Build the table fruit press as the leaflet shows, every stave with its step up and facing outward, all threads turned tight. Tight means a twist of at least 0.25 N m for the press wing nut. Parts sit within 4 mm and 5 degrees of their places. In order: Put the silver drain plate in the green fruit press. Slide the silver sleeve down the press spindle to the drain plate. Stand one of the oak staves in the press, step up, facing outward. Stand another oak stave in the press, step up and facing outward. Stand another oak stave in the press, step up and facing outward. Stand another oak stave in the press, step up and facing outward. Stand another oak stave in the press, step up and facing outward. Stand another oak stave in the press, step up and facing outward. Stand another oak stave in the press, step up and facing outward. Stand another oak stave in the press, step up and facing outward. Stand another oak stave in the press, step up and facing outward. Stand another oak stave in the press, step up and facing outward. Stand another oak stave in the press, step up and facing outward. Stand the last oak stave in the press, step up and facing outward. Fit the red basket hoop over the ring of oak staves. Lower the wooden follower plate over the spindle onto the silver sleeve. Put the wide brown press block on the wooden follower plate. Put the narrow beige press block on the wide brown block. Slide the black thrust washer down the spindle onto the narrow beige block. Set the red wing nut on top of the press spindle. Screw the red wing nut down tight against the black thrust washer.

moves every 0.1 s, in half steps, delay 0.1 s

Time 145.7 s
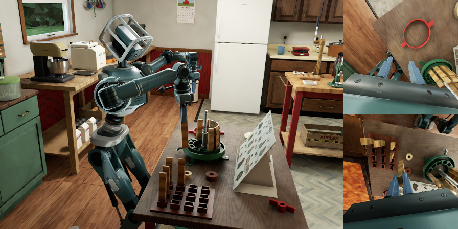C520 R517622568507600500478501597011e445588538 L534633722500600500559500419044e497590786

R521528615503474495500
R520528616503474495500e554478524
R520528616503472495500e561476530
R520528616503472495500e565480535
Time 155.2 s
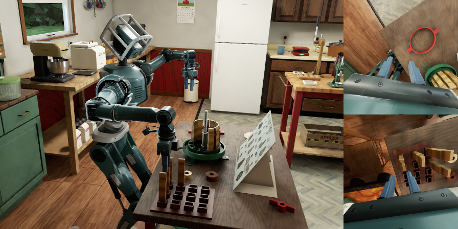C520 R499654521500600500519500598032e429604549 L532633739500600500559500419044e494590802

B491528502
B492523502
B494518501
B497511500
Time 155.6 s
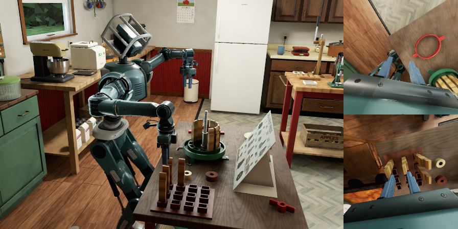C520 R498654535500600499519501598032e428604563 L530633753500600500560500420044e492590816

hold
hold
hold
hold
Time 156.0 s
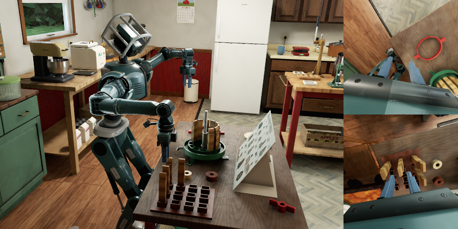C520 R498654538500600499519500598032e428604566 L530633755500600500560500420044e492590819

hold
hold
hold
R500504500
R500510500
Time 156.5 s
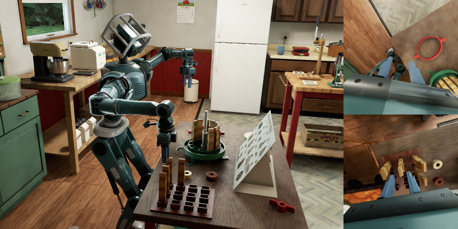C520 R498654538500600500519500598032e428604565 L530633755500600500560500420044e492590819

R500520500
R502528500500500502500
R502532500
R502534500
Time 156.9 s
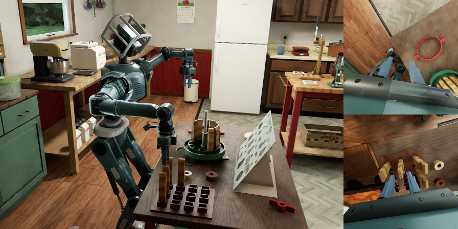C520 R498658538500600499519501598032e428605565 L530633755500600500560500420044e492590819

R498532500
R498528500502500500500
R500520500
R502512500500500500468
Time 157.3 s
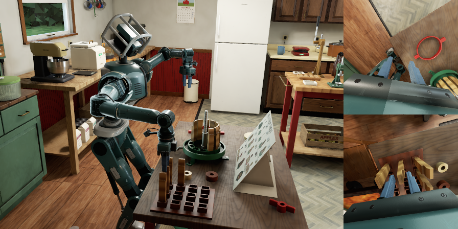C520 R498665538499600500519500598032e428606565 L530633755500600500560500420044e492590819

hold
R500502500
hold
hold
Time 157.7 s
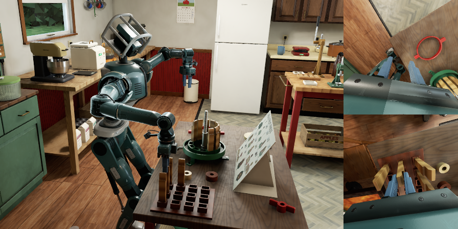C520 R499666538499600500519500598013e429606565 L530633755500600500560500420044e492590819

hold
R500498500
R500486500
R500468500
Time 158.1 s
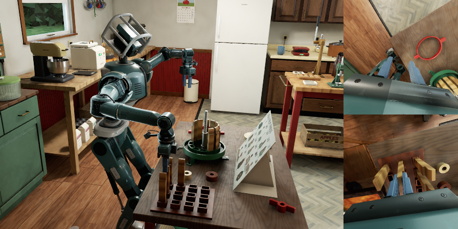C520 R499666538499600500519500598011e429606565 L530633755500600500560500420044e492590819

R503440505500498500500
R505416512500494500500
R507400522500490498500
R509394531500486498500
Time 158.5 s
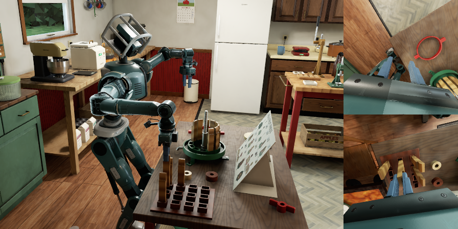C520 R499651540500600500516500599011e429604565 L530633755500600500560500420044e492590819

R513392538500482498500
R517398548499478498500e517466504
R523420566499470496500
R527450583501462496500
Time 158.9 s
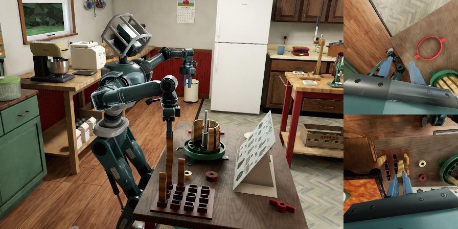C520 R502629549502600499501501600011e431599566 L530633755500600500560500420044e492590819

R533484597501454494500
R537510608501448494500
R536524612504448493500
R536528612506448493500
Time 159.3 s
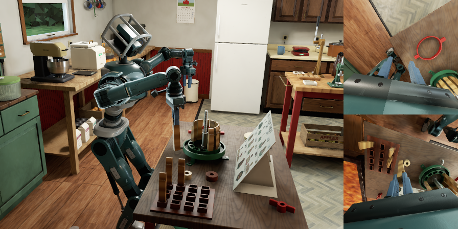C520 R509627571506600501465501594011e434596567 L530633755500600500560500420044e492590819

R535530614506446493500e530488505
R535532614503448495500e537484507
R536532612503448495500e547488510
R538532613505448495500e554488514
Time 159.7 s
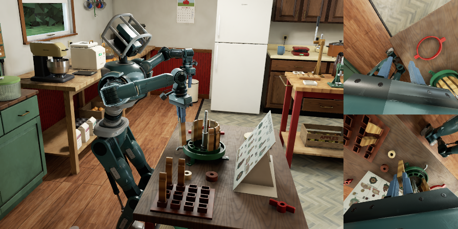C520 R517633595508599507432500573011e441594568 L530633755500600500560500420044e492590819

R536534612507448496500e560488517
R534536612507448496500e566488523
R533536605507452496500
R529536596507456498500
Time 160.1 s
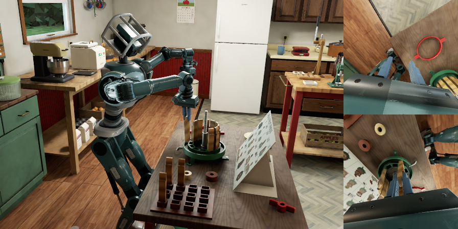C520 R524641620506599515409500541011e454591572 L530633755500600500560500420044e492590819

R523530572505466497500
R515520545503478497500
R507508520502490499500
R502502507
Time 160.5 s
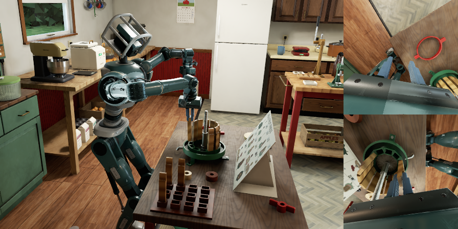C520 R528646634504598519402500519011e466592577 L530633755500600500560500420044e492590819

hold
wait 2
R502502499
R506506500500500502500
R510512502
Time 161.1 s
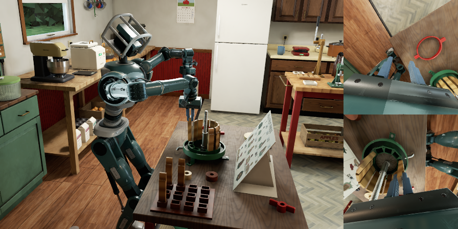C520 R529647634504598520402500519011e466592577 L530633755500600500560500420044e492590819

R510516502501498502500
R508516500
R504514499
R500512498
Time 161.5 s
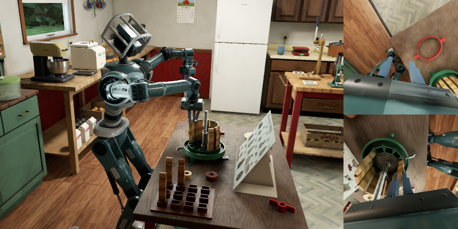C520 R531650634502598520402498519011e469593578 L530633755500600500560500420044e492590819

R499506498498500500500
R500504500494500500500
R502504507491500502500
R503504513485500502500
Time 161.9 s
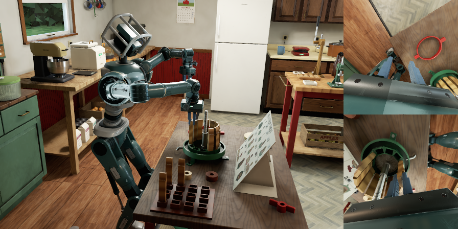C520 R531652634502598519402499518011e469594578 L530633755500600500560500420044e492590819

R502504517481500503500
R502506517483500504500e532482529
R502508515484500504500e528482528
R503512511489500501500
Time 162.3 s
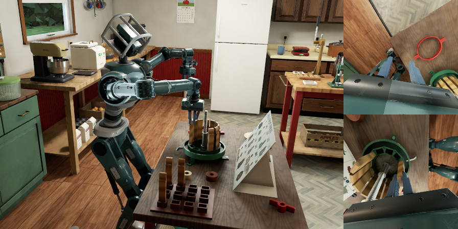C520 R531653638500600507402498519011e475591583 L530633755500600500560500420044e492590819

R502516509493500502500
R500518506496500501500
R501518504
R500516502
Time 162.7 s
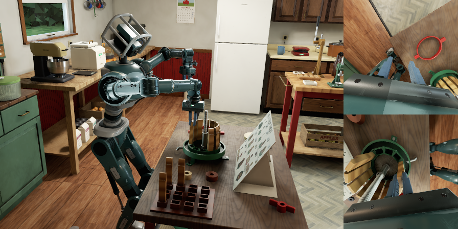C520 R532656640498600500402498519011e479590587 L530633755500600500560500420044e492590819

R500512500
hold
hold
R500500500
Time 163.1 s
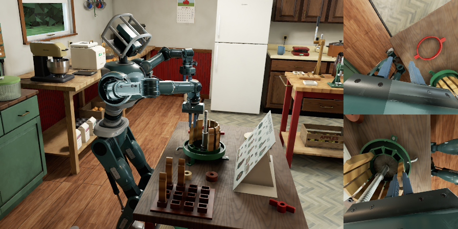C520 R532658640499600500402499519011e480591587 L530633755500600500560500420044e492590819

hold
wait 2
R500500500500500500521
hold
hold
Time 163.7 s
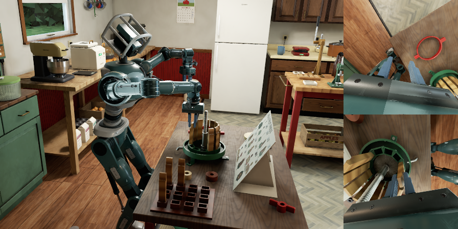C520 R532658640499600500402499519021e480591587 L530633755500600500560500420044e492590819

hold
R500498500
R500490500
R499480498
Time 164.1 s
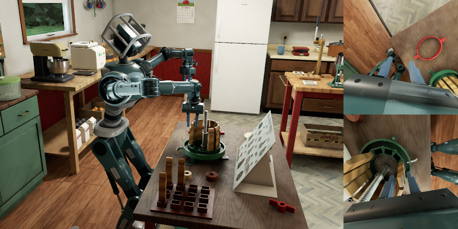C520 R532658640499600500402499519032e480591587 L530633755500600500560500420044e492590819

R496466491500504500500
R491462477500514500500
R482472450500528500500
R474488423500540500500
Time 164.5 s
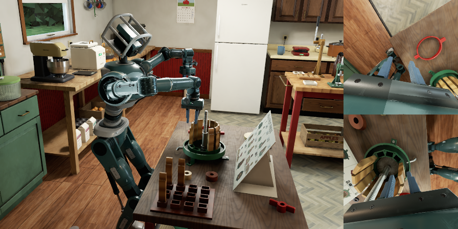C520 R530651636499600500403499526032e477589585 L530633755500600500560500420044e492590819

R466500405502550500500
R462508396502556500500e420514451
R461512391500558500500
R461512391500558500500
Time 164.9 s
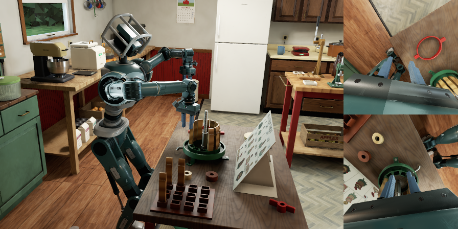C520 R523651615499600501421499561032e462591575 L530633755500600500560500420044e492590819

R463512394500556502500
R463512392498556501500
R461512391498558500500
R461512391500558500500
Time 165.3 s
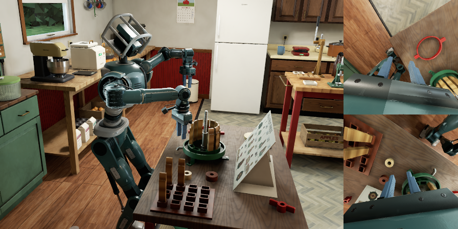C520 R515654591500600501454499589032e445597568 L530633755500600500560500420044e492590819

R461512391500556500500
R463512394500556500500
R464510398498554501500
R469510412498548501500
